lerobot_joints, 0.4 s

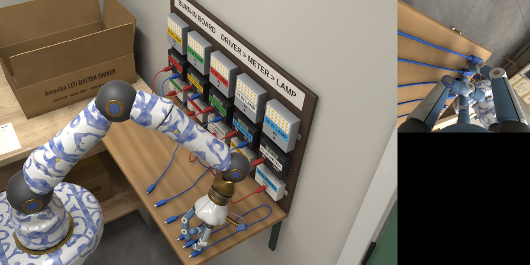R joints 10 41 -28 90 2 75 143, 394 -253 14, -45 -1 -89, -89 0 45, 28, tips 0 28 102, 16 9 146, -17 10 146. Torso joints 527. Base. Camera 25 -831 1053, 40 61 -68, 85 -53 2
{"j1.pos": 10.1, "j2.pos": 41.1, "j3.pos": -27.9, "j4.pos": 90.2, "j5.pos": 2.3, "j6.pos": 74.6, "j7.pos": 143.3, "grip.pos": 20, "thumb_x.pos": 0.0, "thumb_y.pos": 28.2, "thumb_z.pos": 102.2, "index_x.pos": 16.4, "index_y.pos": 9.4, "index_z.pos": 146.3, "middle_x.pos": -16.8, "middle_y.pos": 10.0, "middle_z.pos": 146.3, "t1.pos": 526.7, "forward.pos": 0.0, "left.pos": 0.0, "turn_left.pos": 0.0}

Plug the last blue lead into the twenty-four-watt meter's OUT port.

{"j1.pos": 10.1, "j2.pos": 41.0, "j3.pos": -27.9, "j4.pos": 90.4, "j5.pos": 2.4, "j6.pos": 74.3, "j7.pos": 143.3, "grip.pos": 18, "thumb_x.pos": 0.0, "thumb_y.pos": 28.1, "thumb_z.pos": 102.2, "index_x.pos": 13.3, "index_y.pos": 7.4, "index_z.pos": 146.3, "middle_x.pos": -13.8, "middle_y.pos": 7.9, "middle_z.pos": 146.3, "t1.pos": 526.7, "forward.pos": 0.0, "left.pos": 0.0, "turn_left.pos": 0.0}
